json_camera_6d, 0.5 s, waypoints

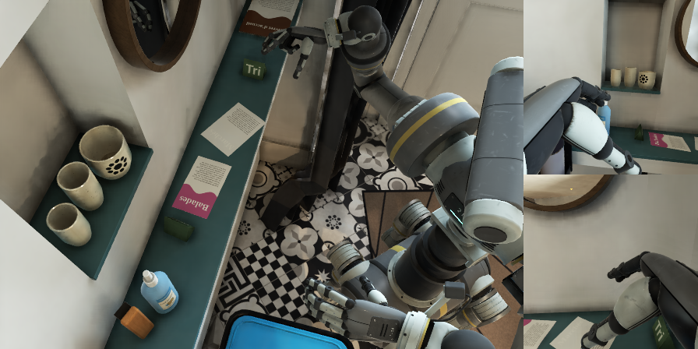R 43 -256 1024, -60 76 26, -79 -62 0, 78, tips 13 -7 104, 20 81 107, 5 86 105, -9 34 56, -18 33 51. L 120 170 703, -39 -35 85, 91 2 42, 81, tips 13 10 103, 18 -89 104, 3 -89 105, -11 -90 102, -24 -88 86. Camera 954, 0 -49 -87
{"right": {"position": [0.043, -0.256, 1.024], "rotation": [-0.160, 0.208, -0.965, -0.786, -0.618, -0.002], "gripper": 0.078, "thumb": [0.013, -0.007, 0.104], "index": [0.020, 0.081, 0.107], "middle": [0.005, 0.086, 0.105], "ring": [-0.009, 0.034, 0.056], "little": [-0.018, 0.033, 0.051]}, "left": {"position": [0.120, 0.170, 0.703], "rotation": [0.164, -0.938, -0.305, 0.907, 0.022, 0.420], "gripper": 0.081, "thumb": [0.013, 0.010, 0.103], "index": [0.018, -0.089, 0.104], "middle": [0.003, -0.089, 0.105], "ring": [-0.011, -0.090, 0.102], "little": [-0.024, -0.088, 0.086]}}

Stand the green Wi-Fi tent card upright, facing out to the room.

{"right": {"position": [0.026, -0.263, 1.048], "rotation": [-0.296, 0.481, -0.825, -0.849, -0.528, -0.003], "gripper": 0.069, "thumb": [0.013, -0.001, 0.105], "index": [0.019, 0.084, 0.106], "middle": [0.005, 0.082, 0.105], "ring": [-0.008, 0.034, 0.055], "little": [-0.018, 0.033, 0.049]}, "left": {"position": [0.120, 0.170, 0.703], "rotation": [0.164, -0.938, -0.304, 0.907, 0.022, 0.420], "gripper": 0.081, "thumb": [0.013, 0.010, 0.103], "index": [0.018, -0.089, 0.104], "middle": [0.003, -0.089, 0.105], "ring": [-0.011, -0.090, 0.102], "little": [-0.024, -0.088, 0.086]}}
